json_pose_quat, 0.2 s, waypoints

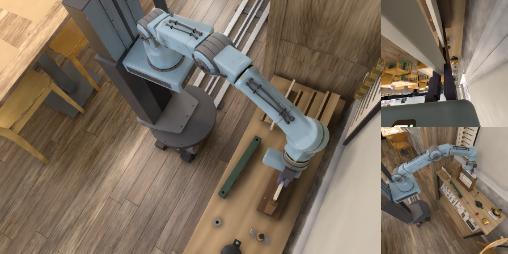R 703 -331 1085, 0 -47 -88, 100 0 0, 7. Base. Camera 680 -572 2021, -30 27 -91, 87 47 -15
{"arm": {"position": [0.703, -0.331, 1.085], "rotation": [0.171, 0.687, 0.685, -0.170], "gripper": 0.007}, "base": [0.000, 0.000, 0.000]}

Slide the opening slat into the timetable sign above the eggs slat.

{"arm": {"position": [0.703, -0.330, 1.068], "rotation": [0.181, 0.685, 0.683, -0.179], "gripper": 0.000}}
